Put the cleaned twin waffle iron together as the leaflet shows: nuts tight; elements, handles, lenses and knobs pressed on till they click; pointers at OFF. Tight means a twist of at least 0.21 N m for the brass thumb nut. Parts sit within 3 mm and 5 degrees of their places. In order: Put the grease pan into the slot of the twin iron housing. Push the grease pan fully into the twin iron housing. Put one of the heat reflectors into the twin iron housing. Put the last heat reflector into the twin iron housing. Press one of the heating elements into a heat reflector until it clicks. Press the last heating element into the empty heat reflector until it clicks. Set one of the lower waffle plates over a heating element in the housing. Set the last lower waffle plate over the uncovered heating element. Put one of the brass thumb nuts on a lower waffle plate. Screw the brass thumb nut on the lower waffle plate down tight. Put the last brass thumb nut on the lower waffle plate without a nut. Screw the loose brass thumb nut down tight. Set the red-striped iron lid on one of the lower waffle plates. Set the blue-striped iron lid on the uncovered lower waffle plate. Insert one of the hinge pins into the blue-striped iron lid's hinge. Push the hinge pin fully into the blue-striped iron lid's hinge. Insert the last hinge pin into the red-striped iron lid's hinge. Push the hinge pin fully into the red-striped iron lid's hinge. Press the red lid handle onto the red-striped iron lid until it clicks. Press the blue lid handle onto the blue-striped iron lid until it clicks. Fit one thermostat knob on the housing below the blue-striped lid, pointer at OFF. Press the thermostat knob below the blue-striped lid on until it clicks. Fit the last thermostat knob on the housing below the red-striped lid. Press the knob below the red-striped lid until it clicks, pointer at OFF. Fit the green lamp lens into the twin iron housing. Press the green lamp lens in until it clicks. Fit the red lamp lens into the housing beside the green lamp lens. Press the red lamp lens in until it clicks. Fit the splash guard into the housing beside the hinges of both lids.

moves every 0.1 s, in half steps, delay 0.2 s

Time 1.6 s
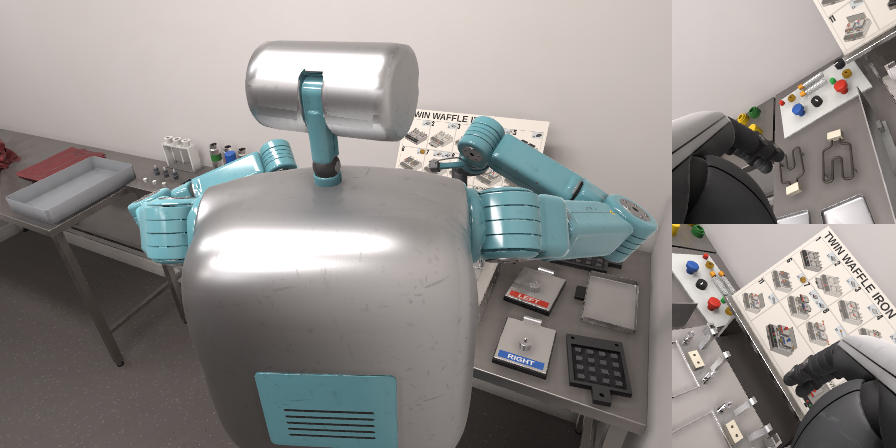C533 R557639484500600500511500599096t515488623i521606624m504606625e610621422 L466649502500600500489500401096t515512623i521394624m504394625e393620464

hold
L486502497500510500500
L460506492500524500500
L428510486500544500500
L401516479500562500500
L392516476500568500500
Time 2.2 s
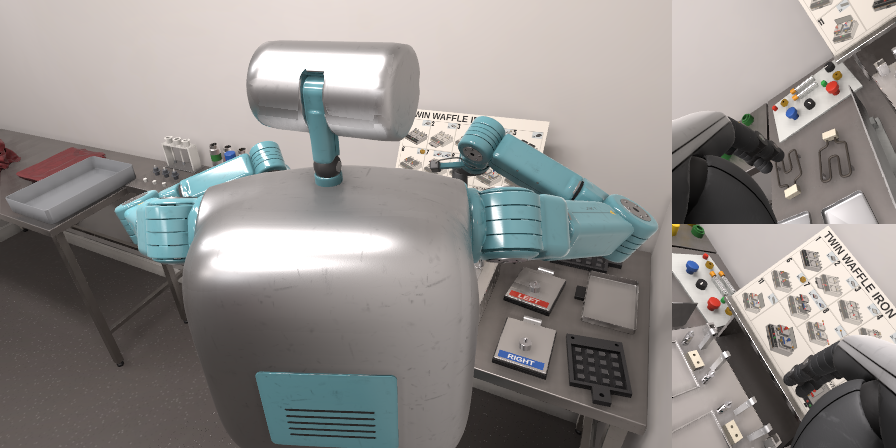C533 R557639484500600500511500599096t515488623i521606624m504606625e610621422 L458650500500600500471500404096t515512623i521394624m504394625e381618456

L399514478499564498500
L423510485499548498500
L454504492500530500500
L478502498500516500500
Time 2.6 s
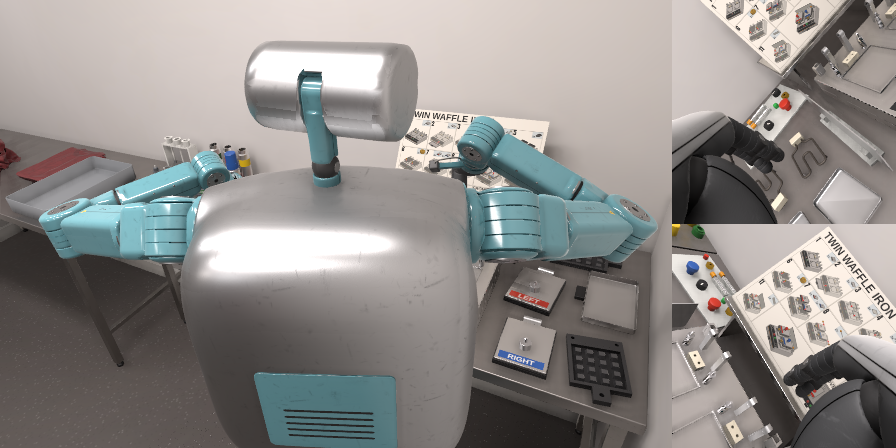C533 R557639484500600500511500599096t515488623i521606624m504606625e610621422 L437653496500600500433500426096t515512623i521394624m504394625e362607436

hold
hold
hold
hold
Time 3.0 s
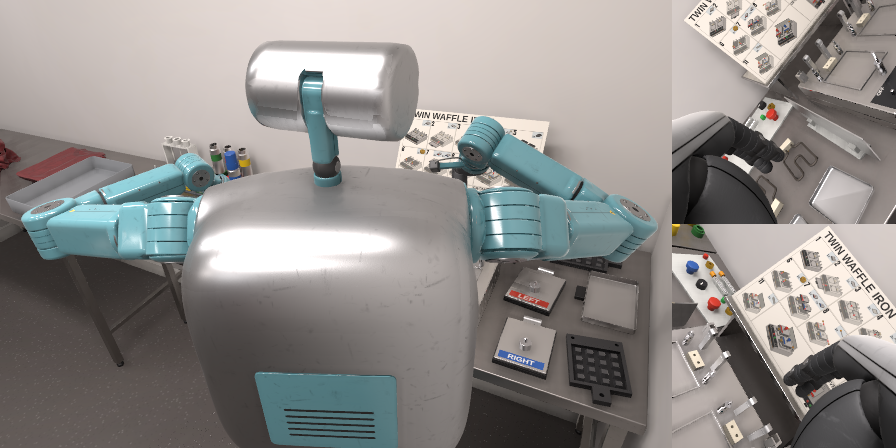C533 R557639484500600500511500599096t515488623i521606624m504606625e610621422 L434654496500600500428500431096t515512623i521394624m504394625e360606433

hold
R500498500e500506504 Le499502503
Re499510509 Le499508503
Re498512512 L500498500e499512503
Re498512512 Le499514503
Re499514513 Le499518503
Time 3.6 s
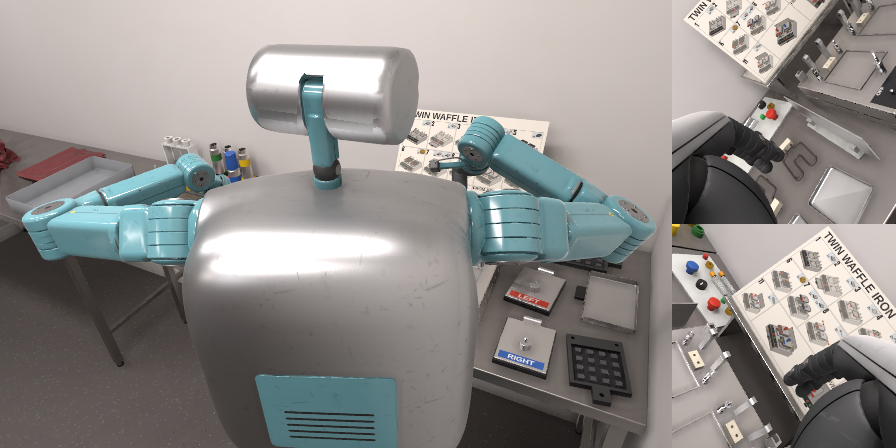C533 R557639484500600500511500599096t515488623i521606624m504606625e610623424 L434654496500600500428500431096t515512623i521394624m504394625e360607434

Re498518518 Le499522503
Re497520520 Le500524504
R500498500e495520521 L500498500e500526504
Re496520523 Le500528506
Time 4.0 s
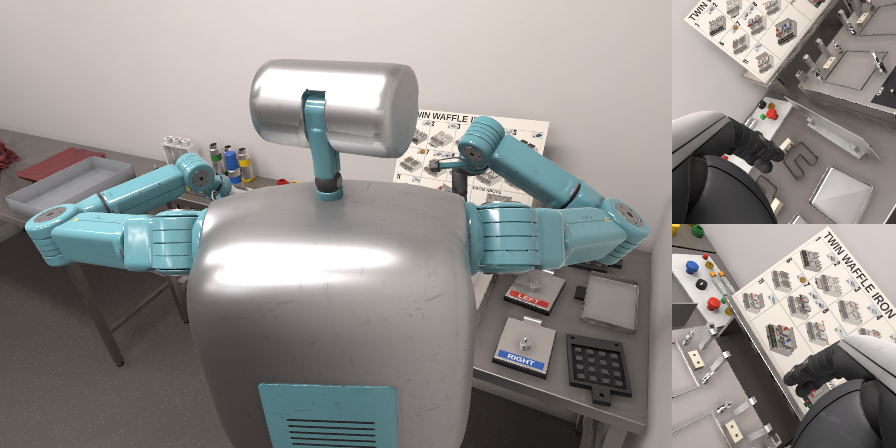C533 R557639484500600500511500599096t515488623i521606624m504606625e609627427 L434654495500600500428500431096t515512623i521394624m504394625e360612434

Re495522526 Le501530508
Re494524528 Le501532508
Re494522528 Le502532510
Re494520528 Le502534510
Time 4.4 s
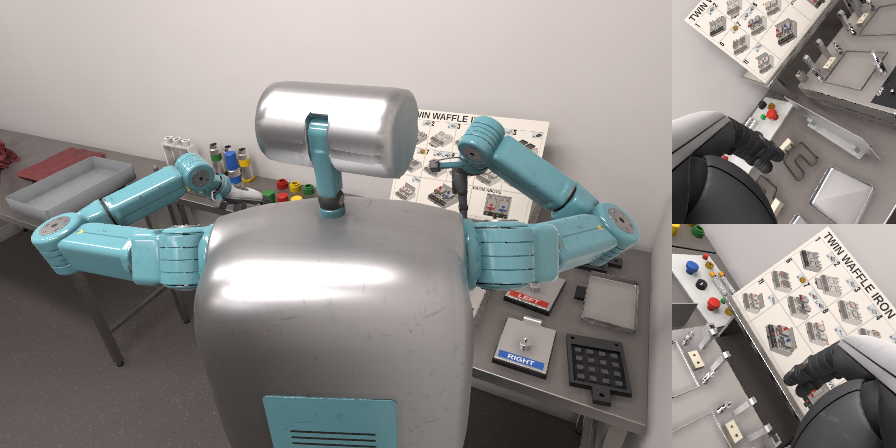C533 R557639484500600500511500599096t515488623i521606624m504606625e608632432 L434653495500600500428500431096t515512623i521394624m504394625e360618436

Re499510524 Le503534512
Re505500517 Le503534514
Re509494512 Le503532514
Re510492509 Le503530514
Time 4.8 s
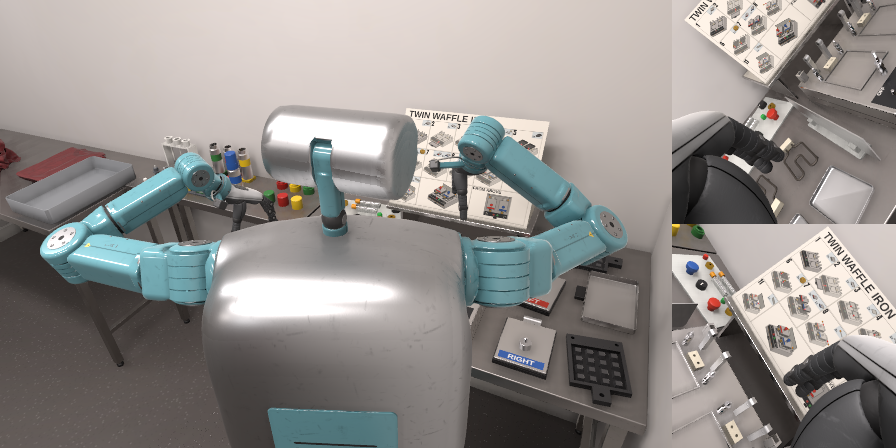C533 R557639484500600500511500599096t515488623i521606624m504606625e608634437 L434653496500600500428500431096t515512623i521394624m504394625e360625438

Re510494509 Le504532516
Re506496510 L500500500e506536519
Re504498511 Le506536521
Re502502510 Le506536521
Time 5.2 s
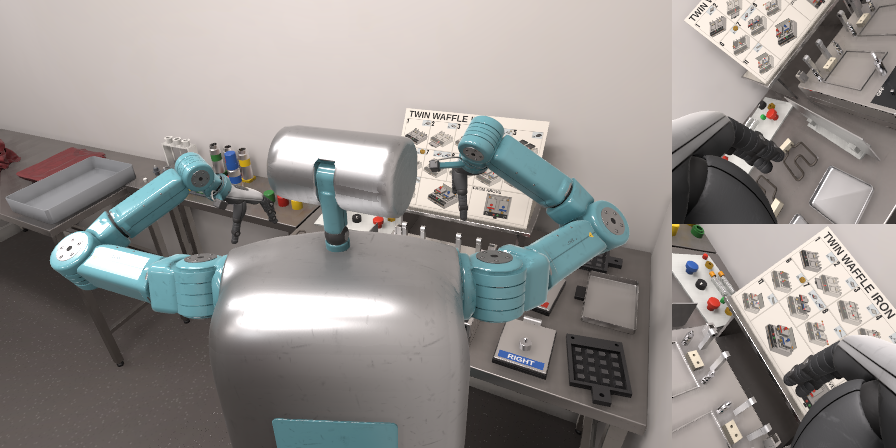C533 R557639484500600500511500599096t515488623i521606624m504606625e610633439 L434653495500600500428500431096t515512623i521394624m504394625e361632442

R500500500e503500507 L500500500e506532519
Re501502508 Le506530521
R500502500e501504508 Le506530521
Re500502506 Le506524519
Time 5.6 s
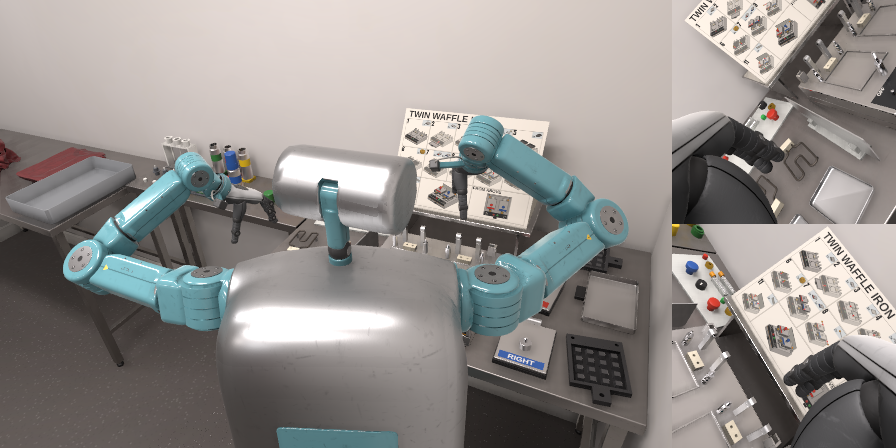C533 R557639484500600500511500599096t515488623i521606624m504606625e611633441 L434653495500600500428500431096t515512623i521394624m504394625e362640446

L500502500e506516515
Re501500502 Le505516513
hold
Re500502500 Le503510507
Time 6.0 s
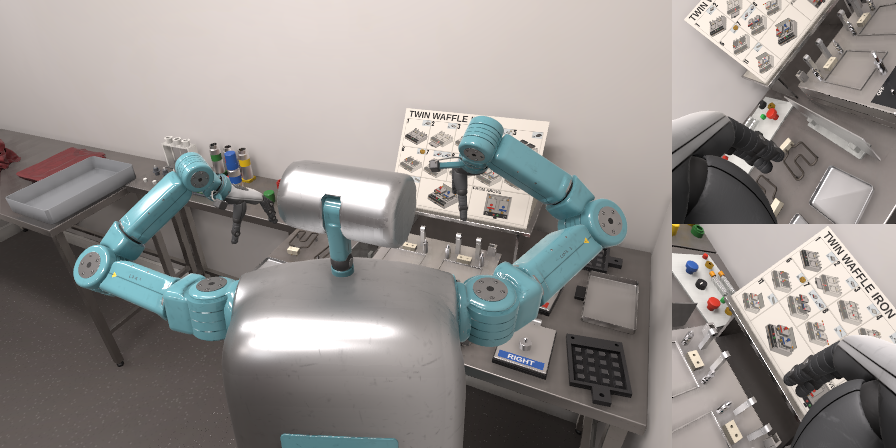C533 R557639484500600500511500599096t515488623i521606624m504606625e611634442 L434653496500600500428500431096t515512623i521394624m504394625e363644449

R500502500
hold
hold
R519516503500512500500t500502501i500498501m500497500e514502481
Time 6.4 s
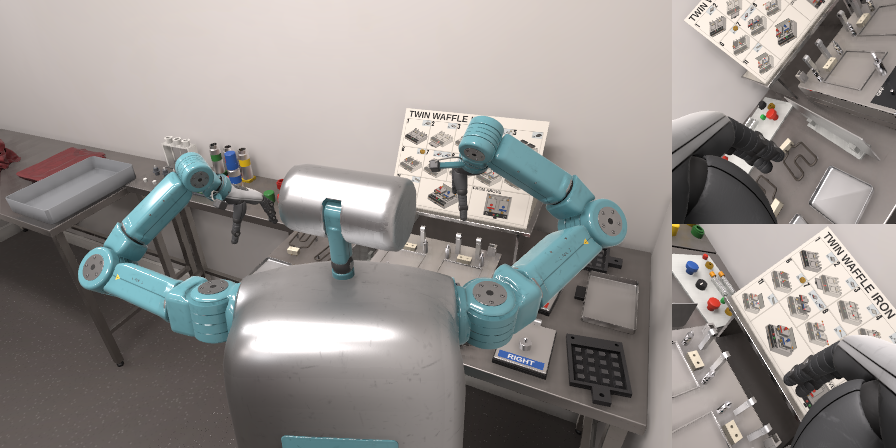C533 R557639484500600500511500599096t515488623i521606624m504606625e611634442 L434653495500600500428500431096t515512623i521394624m504394625e364645450

R539534506500526500500t500508501i500492501m500492500e526502462
R565554506500542500500t500511501i500489501m500488500e538500438
R583568508500554500500t500512500i500487500m500488500e540496426
R594578508500560500500t500512500i500489500m500488500e531508436
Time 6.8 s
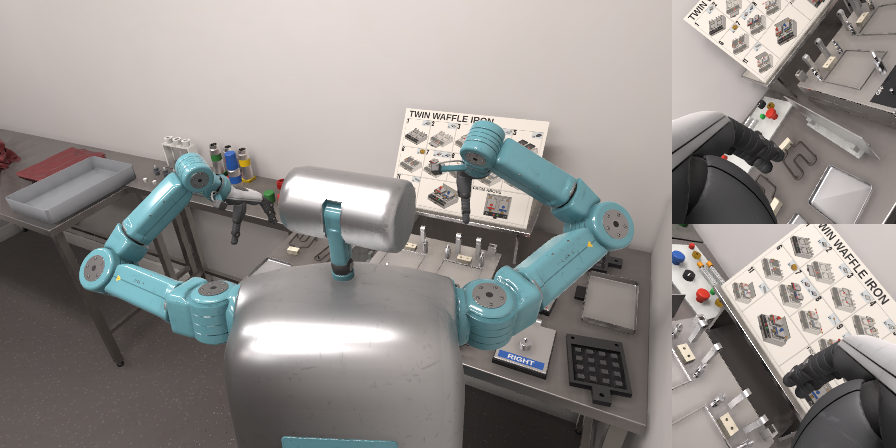C533 R563644485500600500524500597093t515493624i521600626m504601625e615634435 L434654496500600500428500431096t515512623i521394624m504394625e364646451

R596580509500562500500t500512500i500489500m500488500e523524450
R597582511500564500500t500514500i500488500m500488500
R596580509502564499500t500513500i500488500m500488500
R596580509501564497500t500506500i500497500m500498500
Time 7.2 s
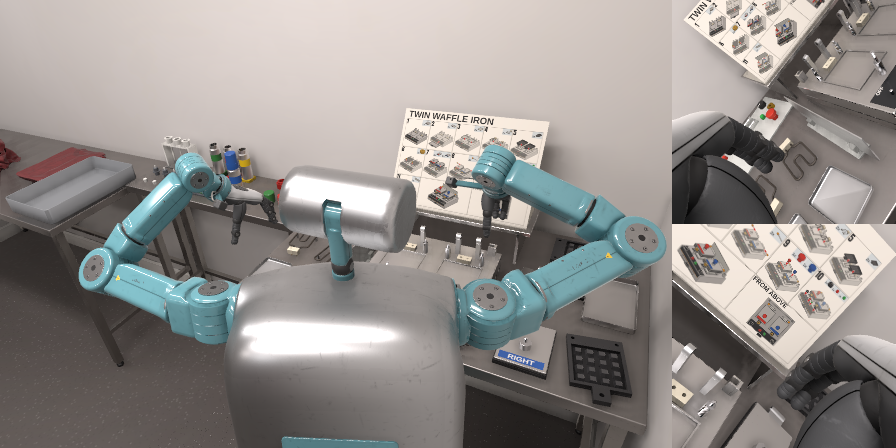C533 R583660487499600500564501577063t515507624i521586626m504586625e621638423 L434654496500600500428500431096t515512623i521394624m504394625e364646451

R597582511499564498500t501524496i500486498m500492499
R597582511500564500500t500501500i500498500m500497500
R599582510500564500500t501511498i500490499m500493499
R596580509499564498500t499491502i500504501m500500501
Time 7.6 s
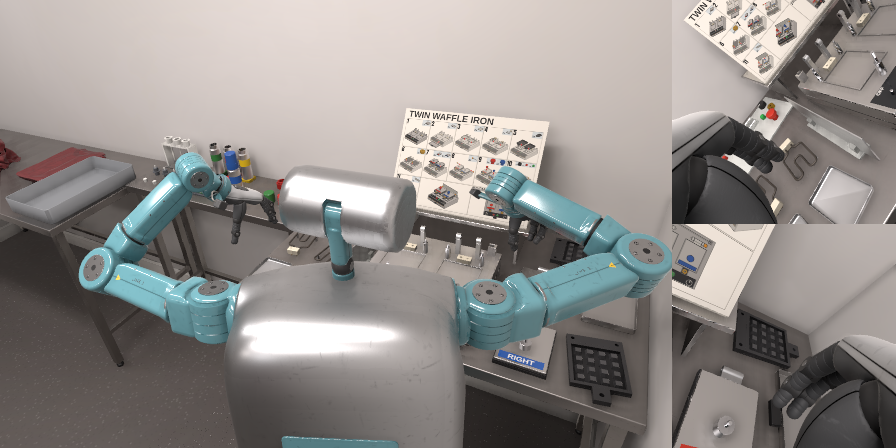C533 R604678488499600500592501538035t516525623i521573625m504577625e622644420 L434654496500600500428500431096t515512623i521394624m504394625e364646451

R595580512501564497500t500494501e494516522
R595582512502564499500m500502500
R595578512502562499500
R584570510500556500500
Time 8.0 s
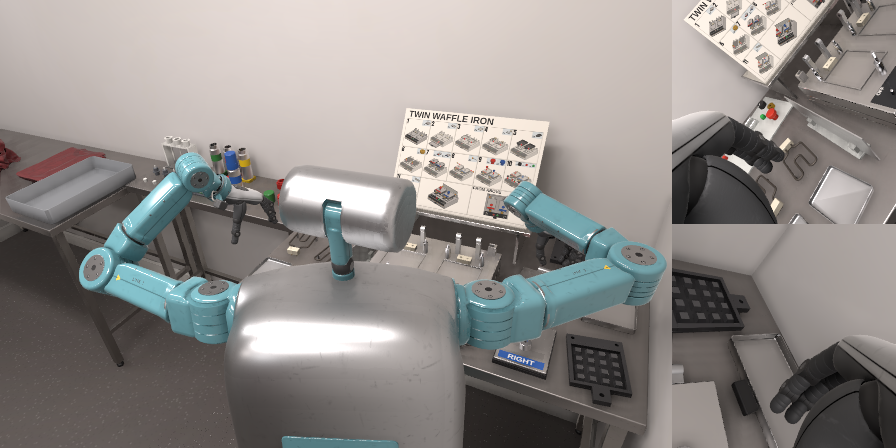C533 R625696490500600500600500491040t515520624i521574626m504575626e621648423 L434654495500600500428500431096t515512623i521394624m504394625e364646451

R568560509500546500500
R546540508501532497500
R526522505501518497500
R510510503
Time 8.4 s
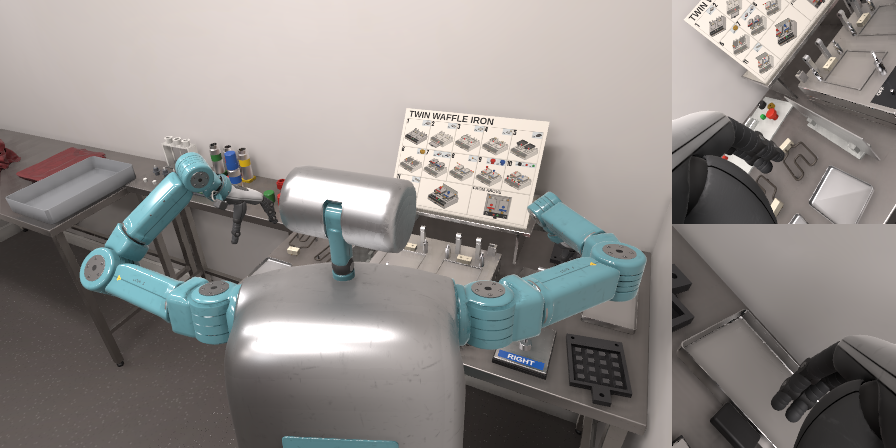C533 R642710491500600499589500454042t515518624i521575626m504576625e617653431 L434654496500600500428500431096t515512623i521394624m504394625e364646451

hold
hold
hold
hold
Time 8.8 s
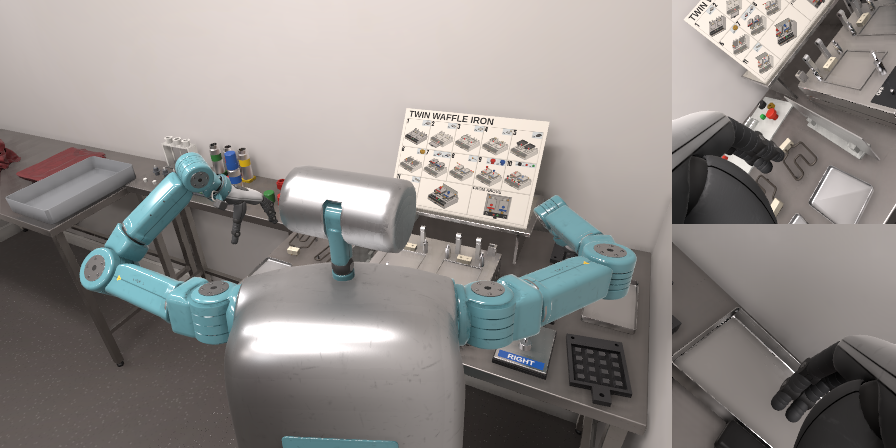C533 R644712492500600500586500450042t515518624i521575626m504576625e617654433 L434654495500600500428500431096t515512623i521394624m504394625e364646451

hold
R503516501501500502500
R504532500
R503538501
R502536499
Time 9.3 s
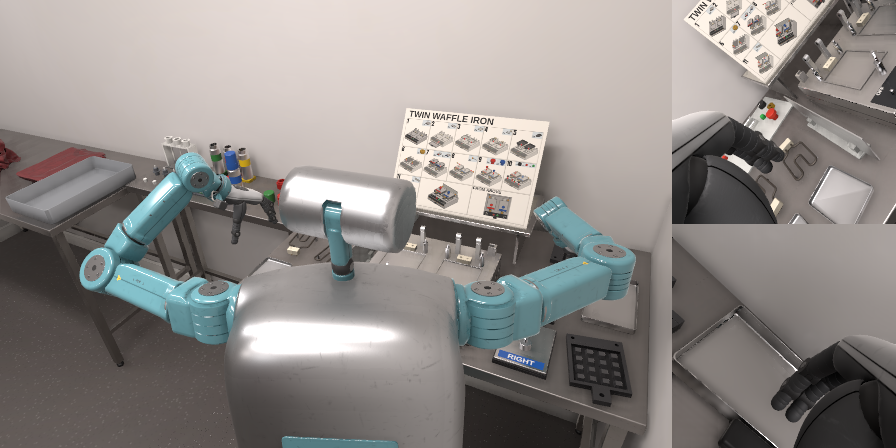C533 R645715492500600500586500450042t515518624i521575626m504576625e617655433 L434654495500600500428500431096t515512623i521394624m504394625e364646451

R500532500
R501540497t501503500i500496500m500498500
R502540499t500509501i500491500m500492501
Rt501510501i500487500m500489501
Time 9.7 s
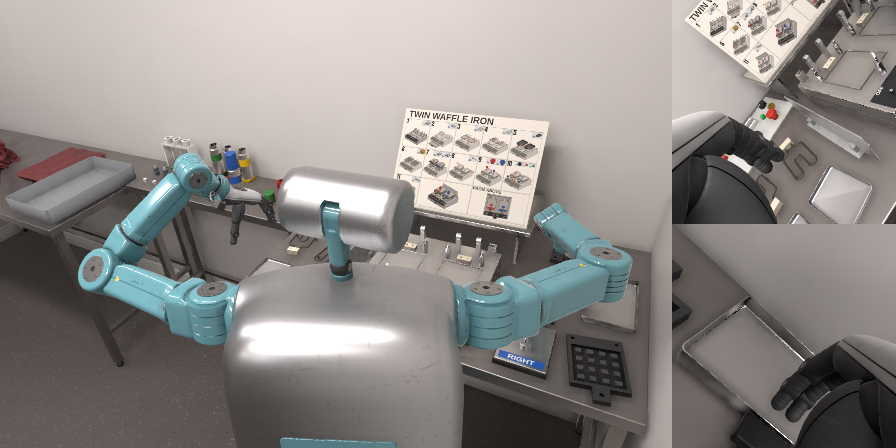C533 R644718492499600503586502449040t514520623i521575626m504576625e616656433 L433654495501600500428501431096t515512623i521394624m504394625e364646451

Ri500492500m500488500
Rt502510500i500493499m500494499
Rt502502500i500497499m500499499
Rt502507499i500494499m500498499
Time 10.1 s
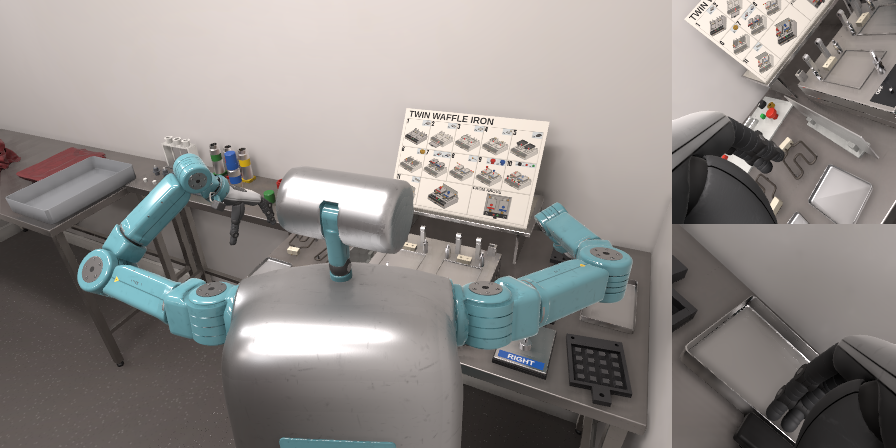C533 R644717493498600504586504450025t513523625i521563626m504564626e616656433 L433654495501600500428501431096t515512623i521394624m504394625e364646451

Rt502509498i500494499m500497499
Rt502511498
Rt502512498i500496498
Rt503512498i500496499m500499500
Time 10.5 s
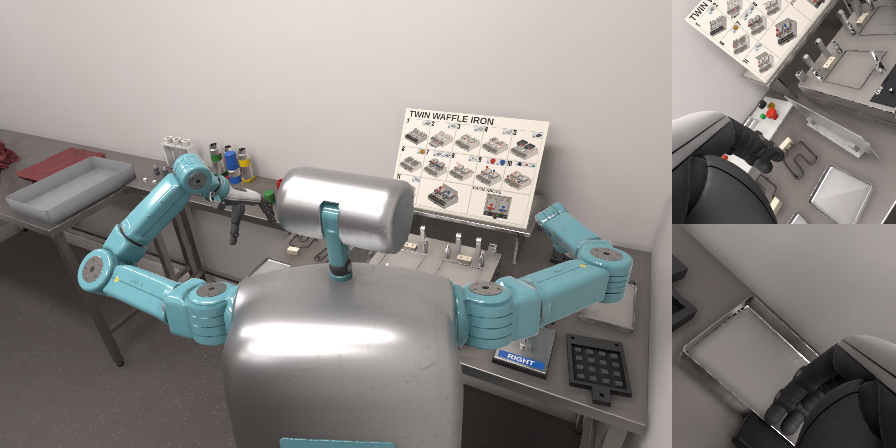C533 R644718493498600504586504450021t513524624i521558625m504561624e616656433 L433654495501600500428501431096t515512623i521394624m504394625e364646451

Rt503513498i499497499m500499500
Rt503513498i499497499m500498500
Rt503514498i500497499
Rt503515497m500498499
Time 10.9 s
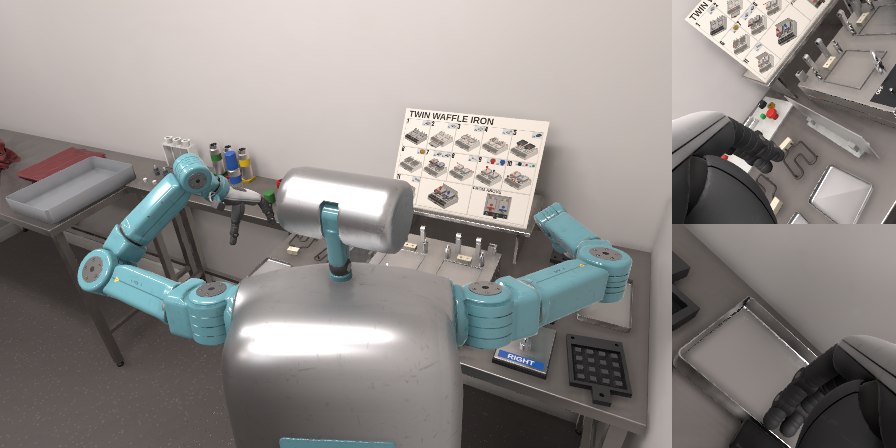C533 R644718493497600504587504450017t513525623i520555624m504560624e616656433 L433654495501600500428501431096t515512623i521394624m504394625e364646451

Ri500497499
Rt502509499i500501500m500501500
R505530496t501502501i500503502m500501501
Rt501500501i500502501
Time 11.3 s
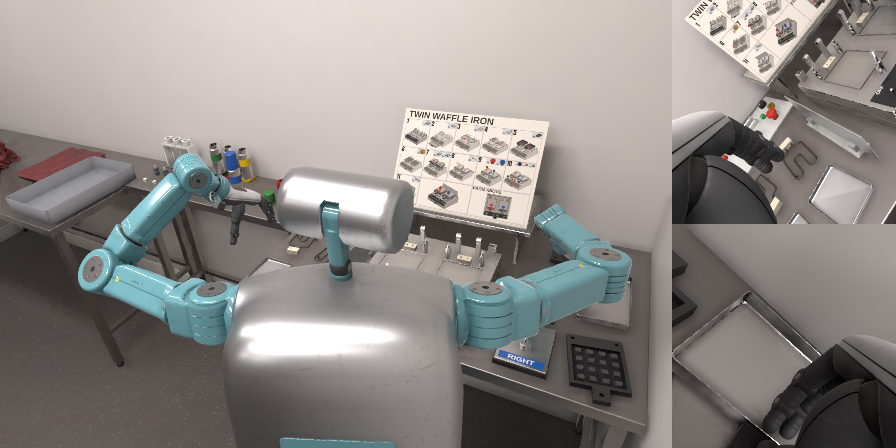C533 R644719493498600503586503450008t514533622i521553623m504558623e616657433 L434654495500600500428500431096t515512623i521394624m504394625e364646451

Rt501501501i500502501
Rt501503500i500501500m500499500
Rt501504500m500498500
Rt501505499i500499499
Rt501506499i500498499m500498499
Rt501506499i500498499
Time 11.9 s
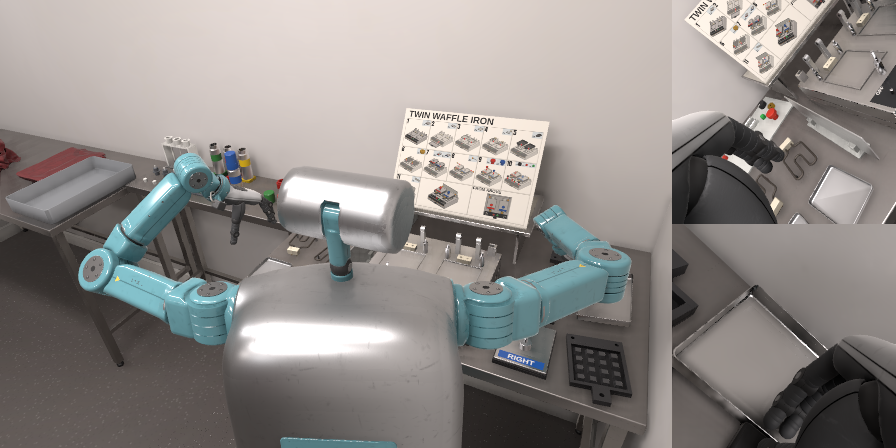C533 R644719493499600503586502450008t515533622i521555624m504558624e616657433 L433654495501600500428500431096t515512623i521394624m504394625e364646451

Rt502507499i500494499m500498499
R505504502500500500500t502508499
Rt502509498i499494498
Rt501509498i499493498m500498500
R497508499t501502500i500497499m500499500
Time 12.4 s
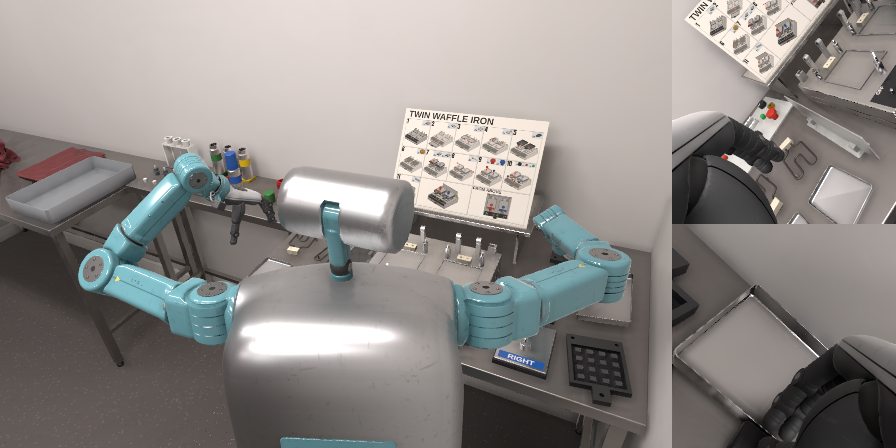C533 R645719493498600503586503450002t515538622i521552624m504556623e616656433 L434654495500600500428500431096t515512623i521394624m504394625e364646451

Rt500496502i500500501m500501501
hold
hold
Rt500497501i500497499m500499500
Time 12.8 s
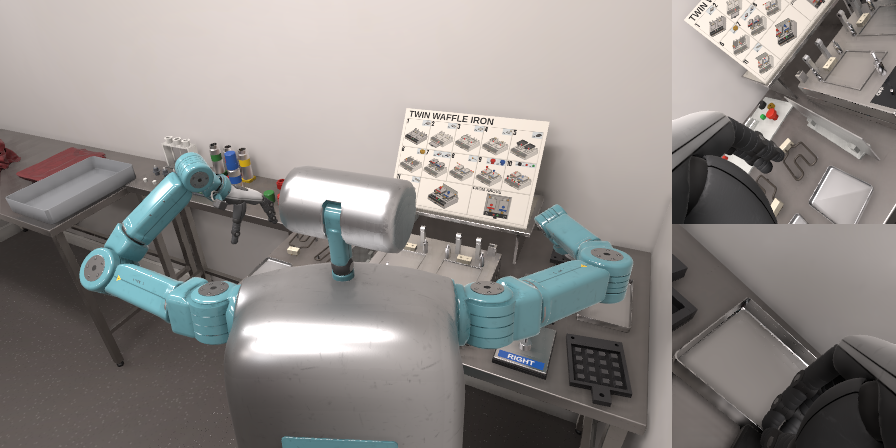C533 R645719493499600503586502450000t516541621i521553625m504556624e616656433 L434654495500600500428500431096t515512623i521394624m504394625e364646451

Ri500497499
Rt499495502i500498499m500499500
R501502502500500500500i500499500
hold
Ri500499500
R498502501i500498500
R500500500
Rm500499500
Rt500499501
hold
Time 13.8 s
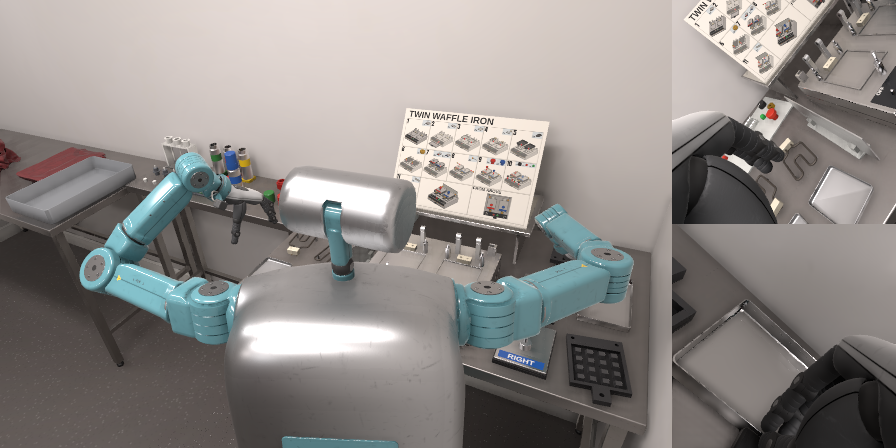C533 R645718493499600503586502450000t515538623i521551625m504554624e616656433 L434654495500600500428500431096t515512623i521394624m504394625e364646451

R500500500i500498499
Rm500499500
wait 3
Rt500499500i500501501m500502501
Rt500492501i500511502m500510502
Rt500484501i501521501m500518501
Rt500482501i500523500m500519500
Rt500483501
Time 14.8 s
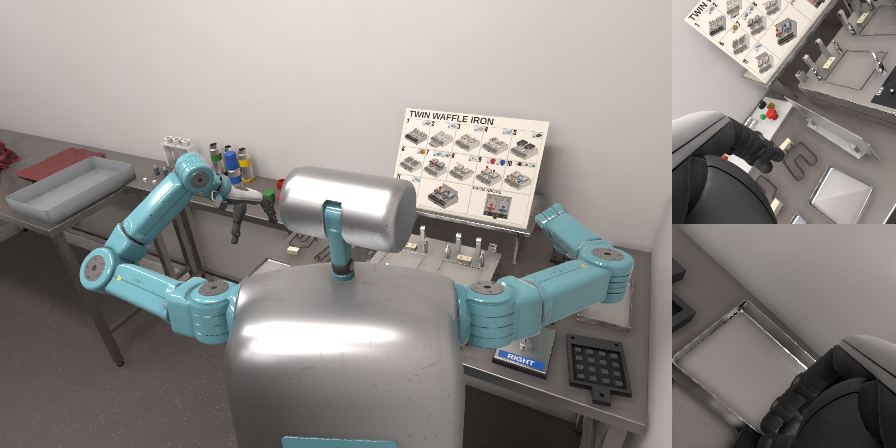C533 R645718493499600503586502450008t515535624i521555626m504559626e616656433 L434654495500600500428500431096t515512623i521394624m504394625e364646451

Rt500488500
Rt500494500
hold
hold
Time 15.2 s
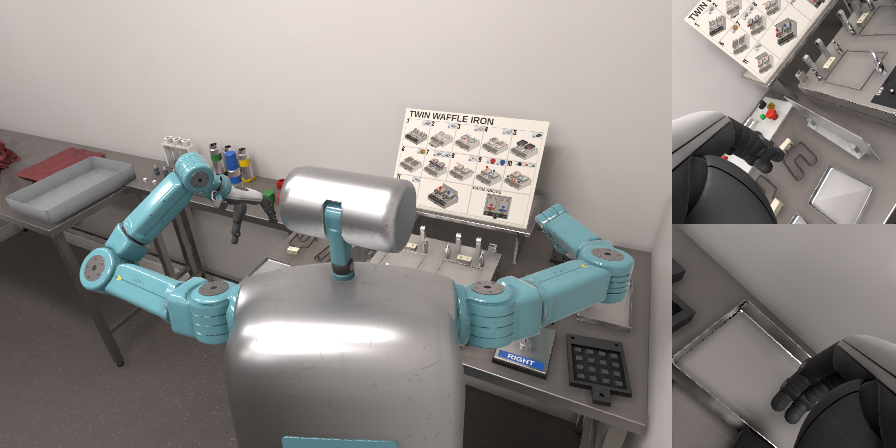C533 R645718493499600503586502450042t516518624i521575625m504575625e616656433 L434654495500600500428500431096t515512623i521394624m504394625e364646451

hold
R498496501498500501500
R496486500496498500500
R493478498495498498500t499498500
R496472495495500498500t499501500
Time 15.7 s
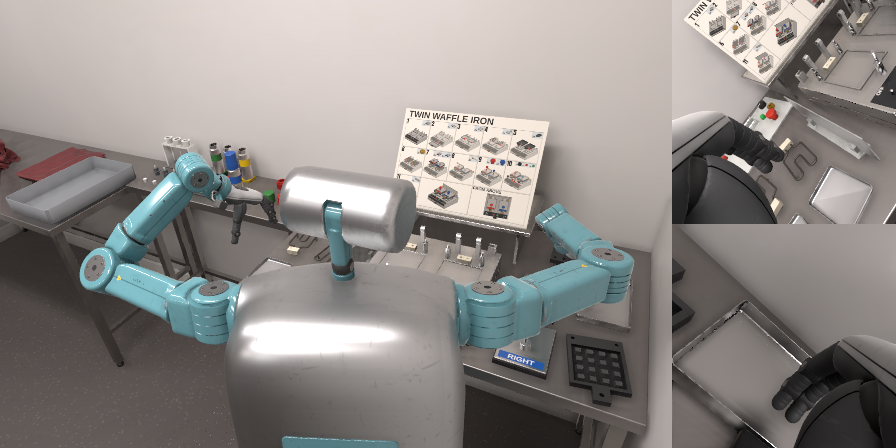C533 R645717493499600502586502450044t515517624i521575625m504575625e616656433 L434654495500600500428500431096t515512623i521394624m504394625e364646451

R500476496t500502500
R501488497t500503500
hold
hold
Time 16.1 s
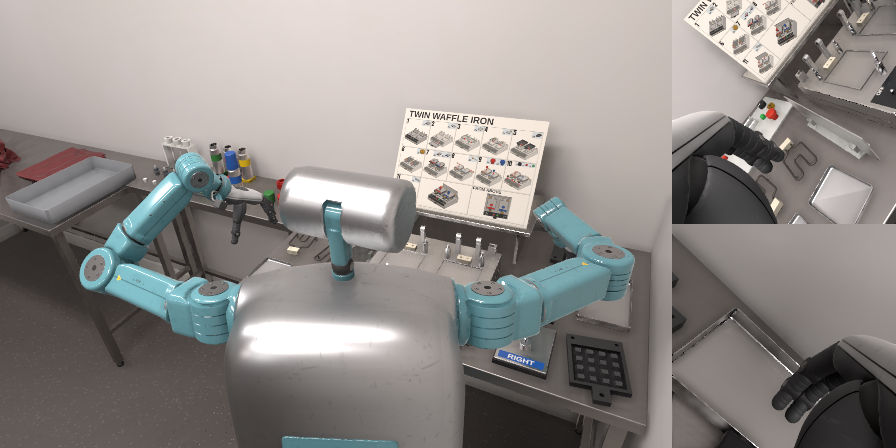C533 R644712492500600499587500450044t515517624i521575625m504575625e617654433 L434654495500600500428500431096t515512623i521394624m504394625e364646451

R493510503t500503500i500498500m500497500
R486520508500498500500t500505500i500495500m500496500
R484520509m500496500
R488516507500498500500t500505500m500499500
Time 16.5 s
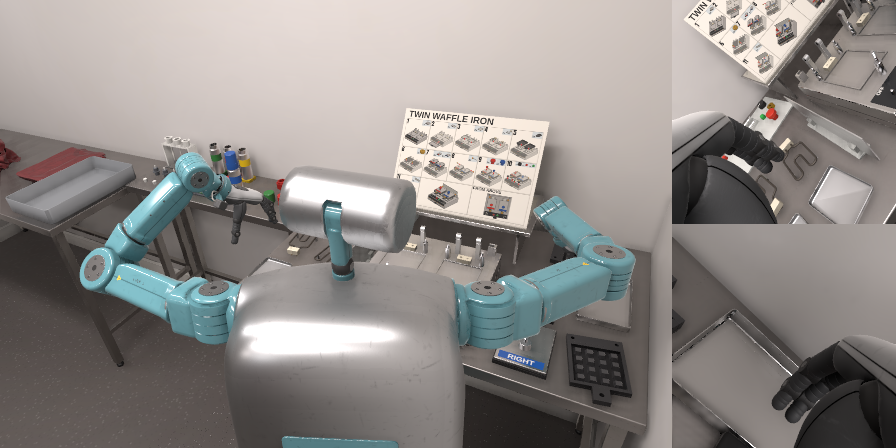C533 R643714492500600499587500450040t515519624i521575625m504574625e616655434 L434654495500600500428500431096t515512623i521394624m504394625e364646451

R495524504t500501500m500499500
R498534501t500505499i500496499m500498499
R499538498t500499500i501500500m500499500
R503548497t501500500i500498500m500498500
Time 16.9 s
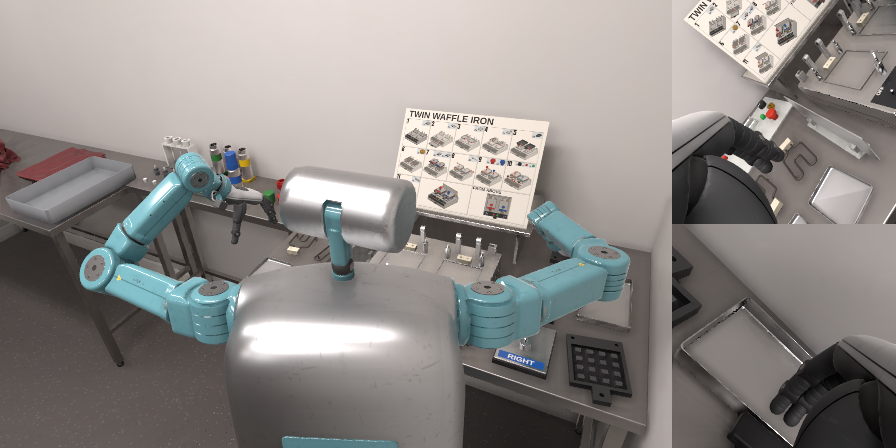C533 R641717494500600500587500451032t514524624i521571625m504571625e615657435 L434654495500600500428500431096t515512623i521394624m504394625e364646451

R505548496t501504502i500497501m500493501
Rt501506502m500496500
Ri500501500m500501500
Rt502498500i500498499m500501499
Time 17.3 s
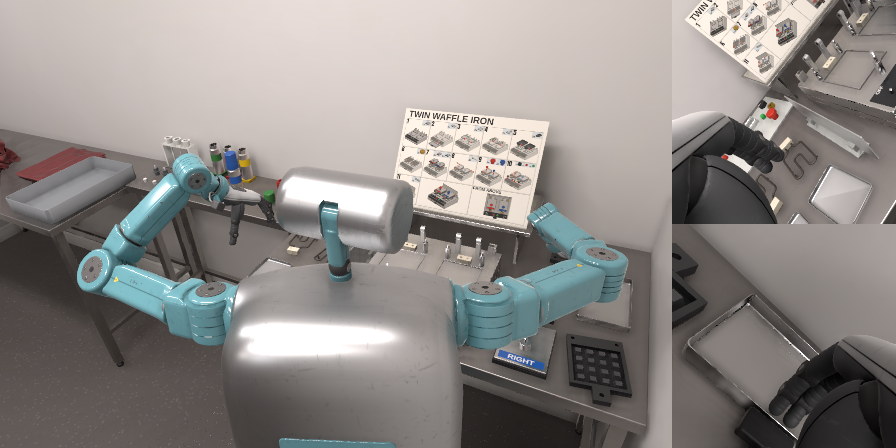C533 R641718495499600503587503451025t514528623i521568626m504567626e615657434 L433654495501600500428501431096t515512623i521394624m504394625e364646451

Rt502503499i500493498m500496499
Rt502503499m500494499
Rt502503501
Ri500498500m500497500
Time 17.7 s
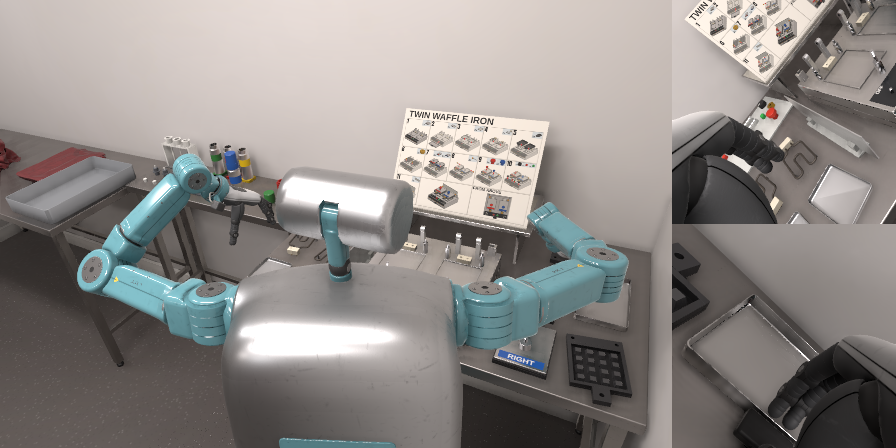C533 R640718495498600503587503451022t513528622i521564625m504566625e615657434 L433654495501600500428501431096t515512623i521394624m504394625e364646451

hold
Ri500498500
Rt502506500i500497499m500497499
Rt502507500
Rt502508500i500496499
Rt502509499m500497499
Rt502510499i499495499m500496499
Rt503511498i499494498
Rt503512498i499493498
Rt503513498m500495499
Rt503514497i500492497
Rt503515497m500495498
Rt503516496i500491497m500494498
Rt503515497i500491497
Rt502511497
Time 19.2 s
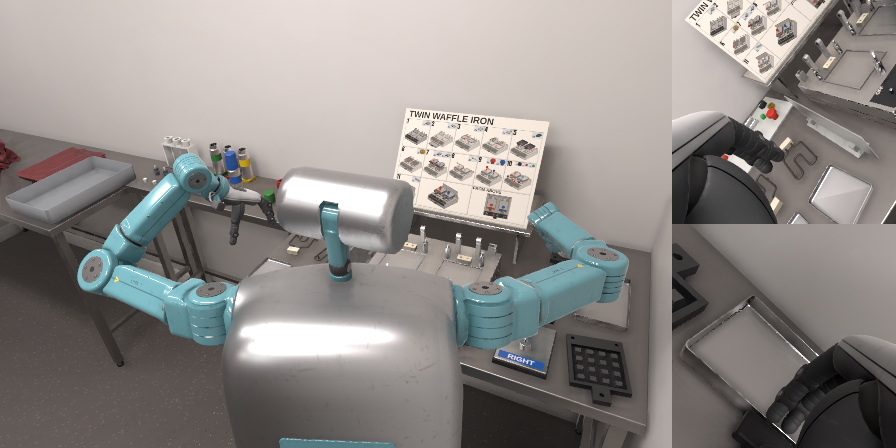C533 R641718494499600503587502451016t514532622i521561624m504563624e615657434 L433654495501600500428501431096t515512623i521394624m504394625e364646451

Rt501504499
hold
hold
hold
